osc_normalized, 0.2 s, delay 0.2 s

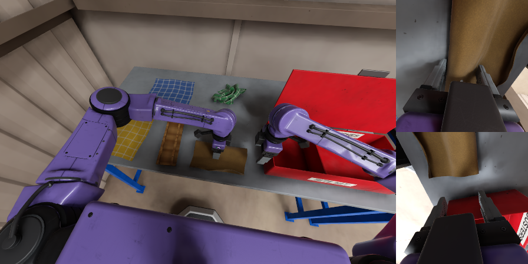R 403 -198 88, 0 0 -100, 100 -4 0, 70. L 428 -30 16, 0 0 -100, -100 4 0, 67. Base. Head 9 56. Camera 120 11 602, 55 8 -83, 15 -99 0

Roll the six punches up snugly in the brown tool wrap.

[0.000, 0.000, 0.000, 0.000, 0.000, 0.000, -0.49, 0.000, 0.000, 0.005, 0.000, 0.000, 0.000, -0.29, 0.000, 0.000, 0.000, 0.000, 0.000]
